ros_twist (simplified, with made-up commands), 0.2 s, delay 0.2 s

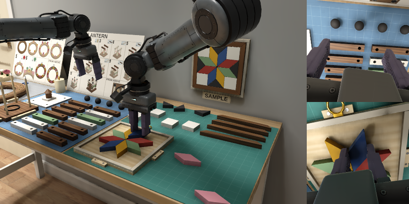R 168 -169 844, 0 0 -100, -1 -100 0, 32. L 326 186 940, 16 -2 -99, -11 -99 0, 94. Base. Camera -453 -603 1219, 80 49 -35, 52 -85 -1

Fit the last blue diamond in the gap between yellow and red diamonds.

right_twist: {linear: {x: -0.014, y: 0.008, z: -0.010}, angular: {x: 0.00, y: 0.00, z: 0.00}}
right_gripper: {position: 0.047}
left_twist: {linear: {x: 0.000, y: 0.000, z: 0.000}, angular: {x: 0.00, y: 0.00, z: 0.00}}
left_gripper: {position: 0.094}
cmd_vel: {linear: {x: 0.000, y: 0.000}, angular: {z: 0.00}}
